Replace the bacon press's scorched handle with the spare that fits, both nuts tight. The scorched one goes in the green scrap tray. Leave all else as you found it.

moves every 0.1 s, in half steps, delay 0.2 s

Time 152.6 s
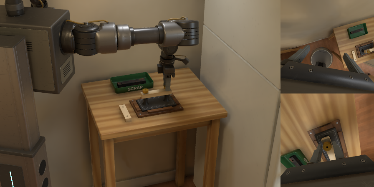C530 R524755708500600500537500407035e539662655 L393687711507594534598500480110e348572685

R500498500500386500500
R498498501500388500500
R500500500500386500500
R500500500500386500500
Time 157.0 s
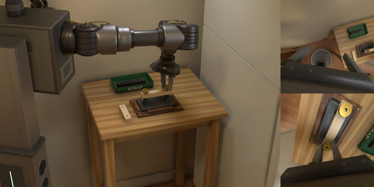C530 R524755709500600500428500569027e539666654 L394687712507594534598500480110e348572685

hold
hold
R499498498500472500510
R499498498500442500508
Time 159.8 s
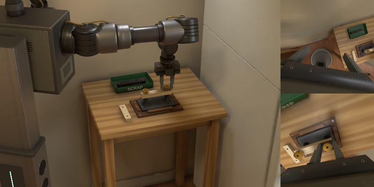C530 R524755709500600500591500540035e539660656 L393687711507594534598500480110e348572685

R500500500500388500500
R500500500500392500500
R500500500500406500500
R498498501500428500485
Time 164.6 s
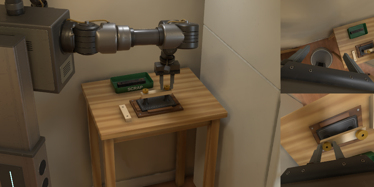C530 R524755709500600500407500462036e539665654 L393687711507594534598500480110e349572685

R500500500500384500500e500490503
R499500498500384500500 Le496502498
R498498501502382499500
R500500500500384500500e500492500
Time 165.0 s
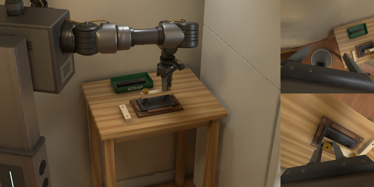C530 R524755709500600500465500406036e539663655 L393686712507594534598500480110e349571685

R500498500500384500500
R500498500500384500500
R499500498500384500500
R500500500500384500500
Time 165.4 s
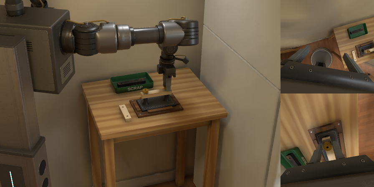C530 R524755709500600500545500411036e539662655 L393687711507594534598500480110e348572685

R500500500500384500500e500492503
R500500500500384500500
R498500501500382500500
R497500500500382500500e498490501
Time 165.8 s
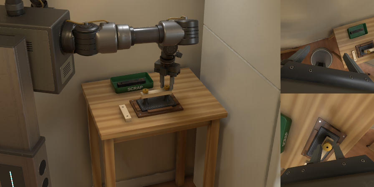C530 R524755709500600500598500482036e539661656 L393687711507594534598500480110e348572685

R499500498500384500500
R500498500500386500500
R500500500500402500500
R500500500500428500481
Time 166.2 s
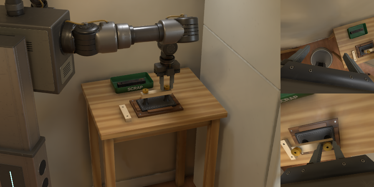C530 R524755709500600500585500552036e539660656 L393687711507594534598500480110e348572685

R500500500500482500500
R500498500500538500500
R500498500500582500500e500500497
R500498500500606500500
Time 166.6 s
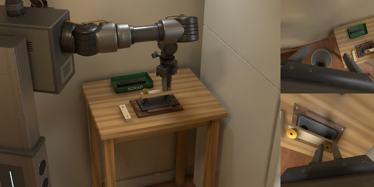C530 R524755709500600500563500578027e539660656 L393687711507594534598500480110e348572685

R500498500500616500500
R500498500500620500500
R499498498500618500500e500500497
R499498498500618500500
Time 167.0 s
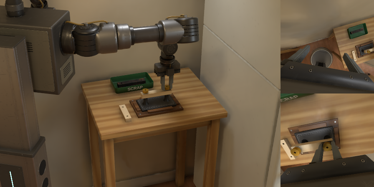C530 R524755709500600500599500515027e539661656 L393687712507594534598500480110e348572685

R499498498500616500500
R497498500500618500500
R497498500500618500500
R497498500500616500500
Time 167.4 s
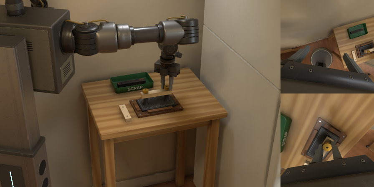C530 R524755709500600500570500429027e539662655 L394687712507594534598500480110e349572685

R497498500500618500500e500504497
R497498500500616500500
R497498500500608500500
R498498501500598500500
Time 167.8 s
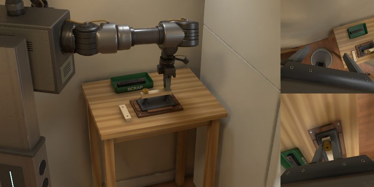C530 R524755709500600500505500400027e539663655 L394687712507594534598500480110e349572685

R498498501500584500500e500500500
R498498501500574500500
R498498501500570500500
R498498501500566500500
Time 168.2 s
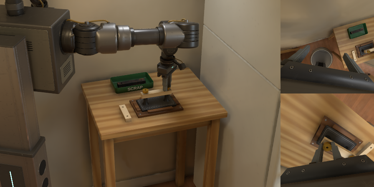C530 R524755709500600500438500422027e539664655 L393687711507594534598500480110e349572685

R500500500500482500500
R500500500500458500500
hold
hold
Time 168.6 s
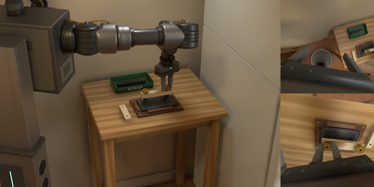C530 R524755709500600500433500425027e539665655 L393687711507594534598500480110e349572685

hold
R500502500500522500500
R500504500500546500500
R500506500500552500500
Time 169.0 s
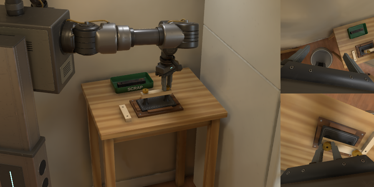C530 R524755709500600500427500432026e539665655 L393687711507594534598500480110e349572685

R500506500500544500500
R500506500500528500500
hold
hold
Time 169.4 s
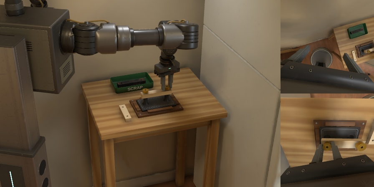C530 R524755709500600500413500451027e539666654 L393687711507594534598500480110e349572685

R500500500500500500500
hold
hold
hold
R500500500500500500519
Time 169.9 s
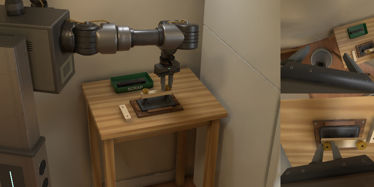C530 R524755709500600500413500451027e539666654 L393687711507594534598500480110e349572685

hold
hold
hold
hold
R500486500500502500500
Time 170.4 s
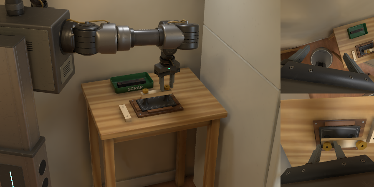C530 R524755709500600500413500451046e539666654 L393687712507594534598500480110e349572685

R500470497500504500504e503474500
R499444498e503458495
R499424498500500500519e503448495 Le502498499
R499416498e501444494 Le502500499
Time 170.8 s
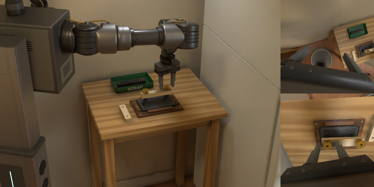C530 R524752709500600500412500453050e540661654 L394687712507594534598500480110e349572685

R500420500500500500521e498446497
R500432500e498456497
R500446500498500501508e496460501
R500466500e497470500
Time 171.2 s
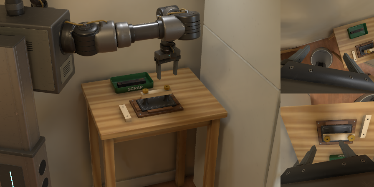C530 R524735709500600501412501453085e540651652 L393687711507594534598500480110e349571685

R500478500e497478500
R498488501e498490501
hold
hold
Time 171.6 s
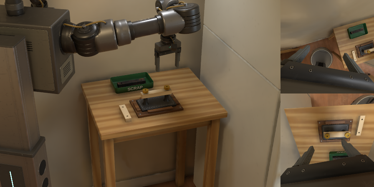C530 R524728709499600500412500453091e539646652 L393687712507594534598500480110e349572685

hold
hold
hold
hold
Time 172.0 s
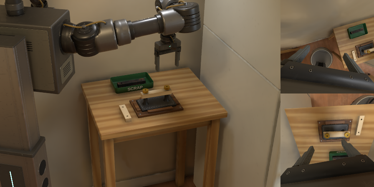C530 R524728709499600500412500453091e539646652 L393687712507594534598500480110e349572685

hold
hold
hold
hold
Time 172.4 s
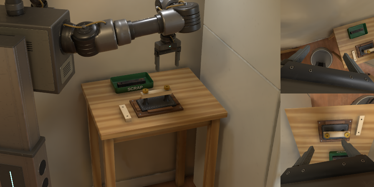C530 R524728709500600500412500453091e539646652 L393687711507594534598500480110e349572685

done
